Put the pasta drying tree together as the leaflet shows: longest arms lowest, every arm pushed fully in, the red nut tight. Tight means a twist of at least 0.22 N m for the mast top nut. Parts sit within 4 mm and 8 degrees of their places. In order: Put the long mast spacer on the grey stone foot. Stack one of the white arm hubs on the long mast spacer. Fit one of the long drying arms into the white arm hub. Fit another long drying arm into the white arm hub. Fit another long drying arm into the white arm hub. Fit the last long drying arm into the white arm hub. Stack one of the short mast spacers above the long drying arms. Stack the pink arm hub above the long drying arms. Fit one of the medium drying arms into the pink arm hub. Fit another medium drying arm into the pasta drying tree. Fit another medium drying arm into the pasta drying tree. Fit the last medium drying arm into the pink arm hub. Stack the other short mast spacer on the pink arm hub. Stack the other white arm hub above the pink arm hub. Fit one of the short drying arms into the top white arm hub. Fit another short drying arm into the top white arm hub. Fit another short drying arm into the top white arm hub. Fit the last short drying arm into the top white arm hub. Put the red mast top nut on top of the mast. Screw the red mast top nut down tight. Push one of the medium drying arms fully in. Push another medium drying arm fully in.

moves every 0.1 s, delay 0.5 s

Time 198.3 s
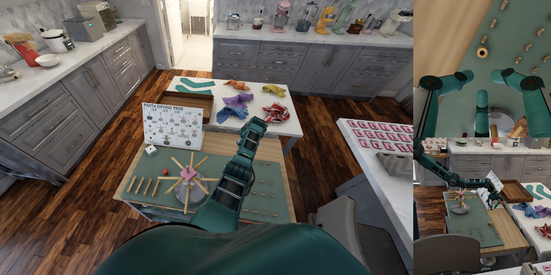C550 R555671381500600500485500401029t500477653i520512653m480511653e523613304 E465550

R500526500e500523500
R500523500e500522500
R500520500e500522500
R500521500e500522500
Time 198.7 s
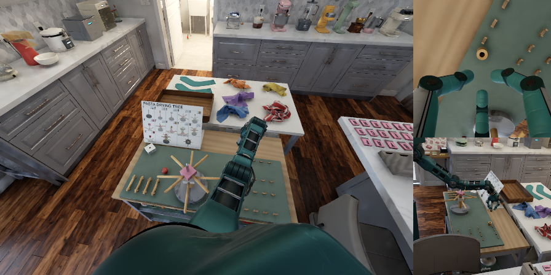C550 R555672380500600500485500401029t500477653i520512653m480511653e523613304 E465550

R500522500e500522500
R500521500e500522500
R500521500e500522500
R500520500e500522500
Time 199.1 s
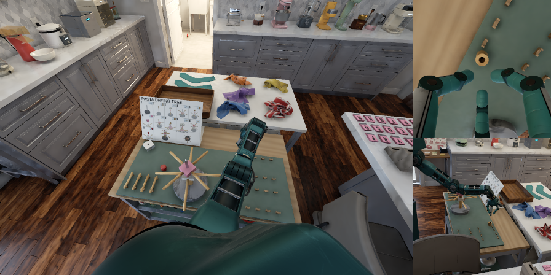C550 R555673381500600500485500401029t500477653i520512653m480511653e523613304 E465550

R500515500e500522500
R500506500
hold
hold
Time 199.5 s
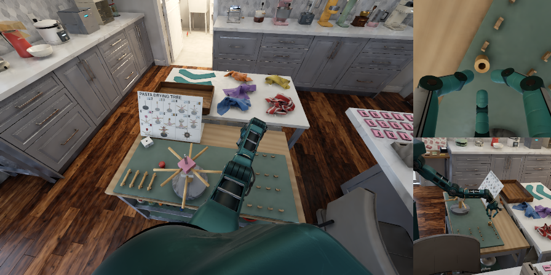C550 R555673381500600500485500401029t500477653i520512653m480511653e523613304 E465550

hold
hold
R500505500t500498500i501501500m498501500
R500510500t500493500i506503500m494504500
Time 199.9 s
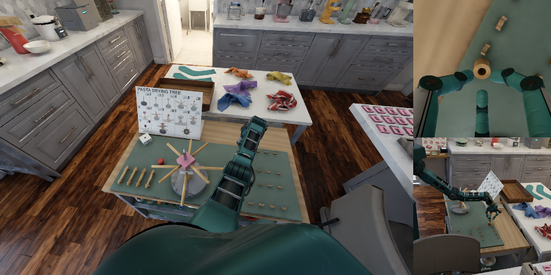C550 R555671381500600500485500401029t500477653i520512653m480511653e523613304 E465550

R499512500t500488500i510506500m489506500
R500511500
R500511500
R500511500
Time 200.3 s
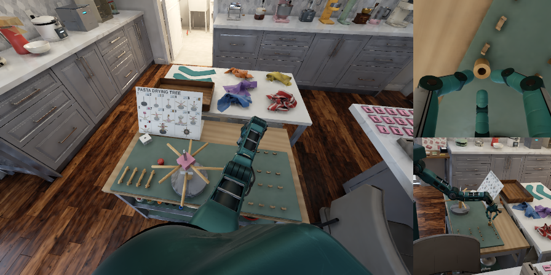C550 R555672381500600500485500401030t500477653i520512653m480511653e523613304 E465550

R500511500
R500511500
R500511500
R500510500
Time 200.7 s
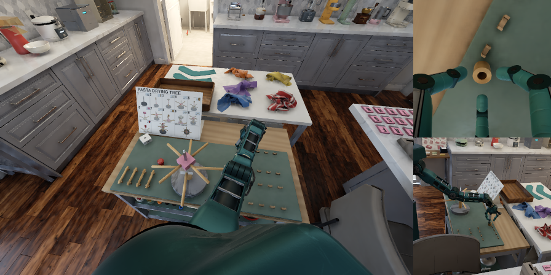C550 R555676381500600500485500401052t500465653i529517653m470517653e523612304 E465550

R500506500
hold
hold
Rt500504500i497498500m503498500
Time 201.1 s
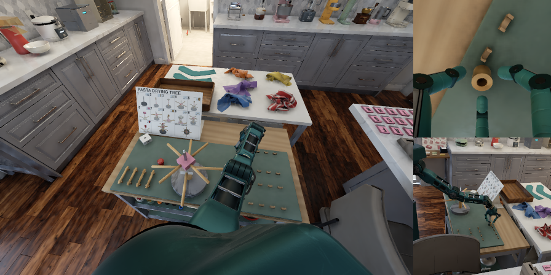C550 R555681381500600500485500401053t500465653i530517653m470518653e523611305 E465550

Rt500506500i495497500m505497500
Rt500506500
Rt500506500i495497500m505497500
Rt500506500i495497500m505497500
Rt500506500i495497500m505497500
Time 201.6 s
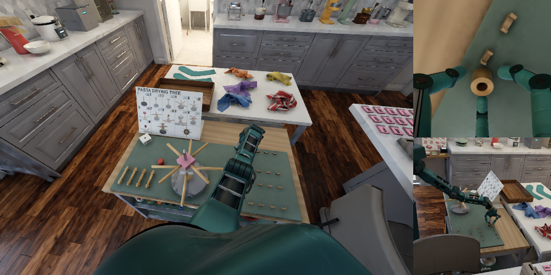C550 R555683381500600500485500401053t500465653i530517653m470518653e523611305 E465550

Rt500506500i495497500m505497500
Rt500506500i495497500m505497500
Rt500506500i495497500m505497500
Rt500503498i497498498m503498498
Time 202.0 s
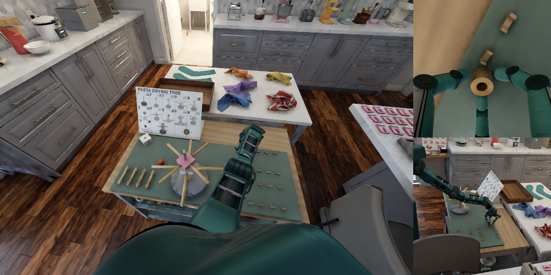C550 R555683381500600500485500401040t500473653i524514653m475514653e523611305 E465550

Rt500506497i493496496m508496496
Rt500508495i489494494m511494494
Ri490494495
Rt500508497
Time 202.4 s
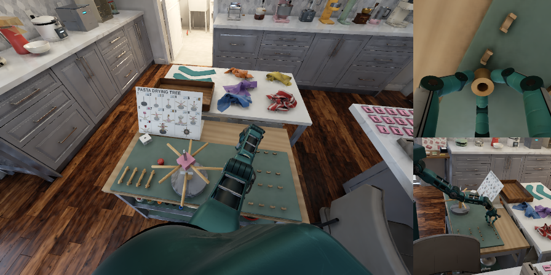C550 R555683381500600500485500401028t500479654i520511653m480512654e523611305 E465550

hold
hold
R500498500
R500493500e500493500
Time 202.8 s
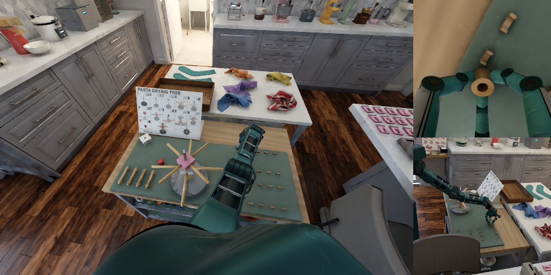C550 R555683381500600500485500401026t500480652i519511652m481511652e523611305 E465550

R500487500e500485501
R500479500e500479500
R499475499e499479499
R499471500e499478499
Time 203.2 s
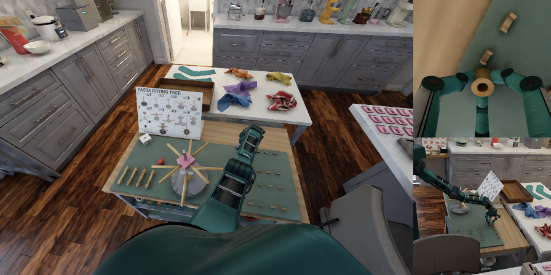C550 R555682381500600500485500401026t500480653i519511652m481511652e523611305 E465550

R500473500e500478500
R500476500e500478500
R500478500e500478500
R500479500e500477501
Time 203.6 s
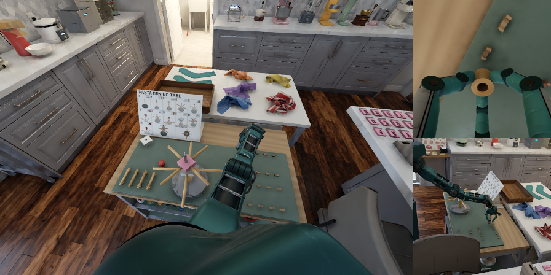C550 R555682381500600500485500401026t500480653i519511652m481511652e523611305 E465550

R500478500e500477500
R500477500e500477500
R500477500e500478500
R500479500e500478500
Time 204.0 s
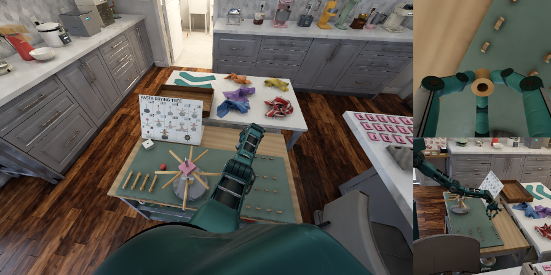C550 R555681381500600500485500401026t500480653i519511652m481511652e523613305 E465550

R500479500e500478500
R500482500e500477501
R500488500e501479502
Re500489501
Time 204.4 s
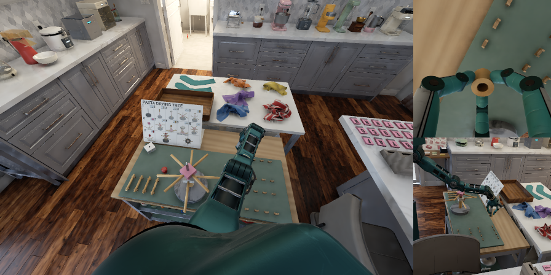C550 R555681381500600500485500401026t500480653i519511652m481511652e523611305 E465550

hold
hold
R500499500
hold
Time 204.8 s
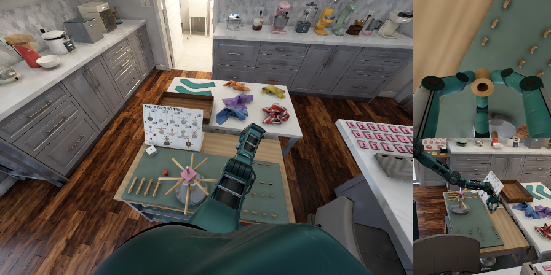C550 R555682381500600500485500401026t500480653i519511652m481511652e523611305 E465550

R498498499
R491494496498498502500
R483488493495496503500
R473481489494493504500
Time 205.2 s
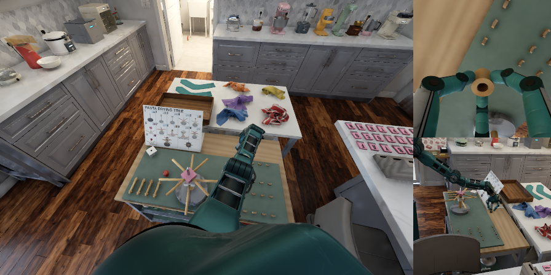C550 R555683381500600500485500401026t500480653i519511652m481511652e523611305 E465550

R465476484493491504500
R458473480494489503500
R455470478495488502500
R453470476497488502500
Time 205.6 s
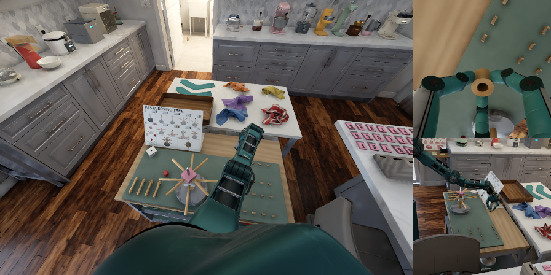C550 R551680379498600497487497401026t500480653i519511652m481511652e522613304 E465550

R454469476498489501500
R453469475499489500500
R452469474501489500500
R452470473502489500500
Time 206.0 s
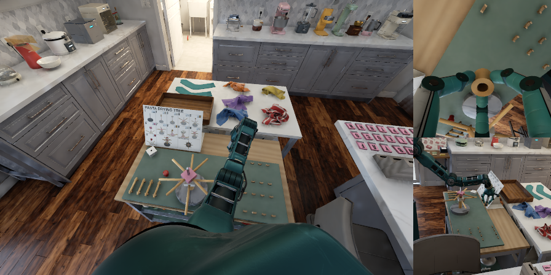C550 R535670371495599489502489401026t500480653i519511652m481511652e515622299 E465550

R452471472503488499500
R451473471504487499500
R450475469505487499500
R451480469506487500500
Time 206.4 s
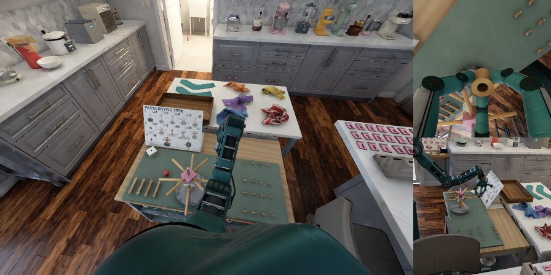C550 R516657361497599489518490402026t500480653i519511652m481511652e506629294 E465550

R455486470505488500500
R462496474502489501500
R470504480500491501500
R479510486499494501500
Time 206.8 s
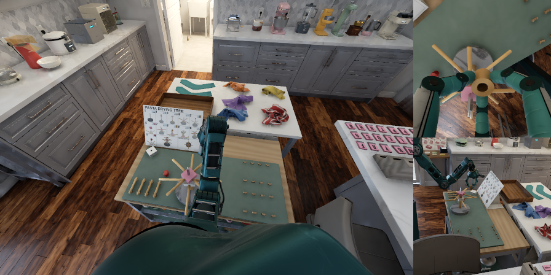C550 R496646349501600496535496406026t500480653i519511652m481511652e497634289 E465550

R487511491498496501500
R494507496
R498503499
R499500500500500501500
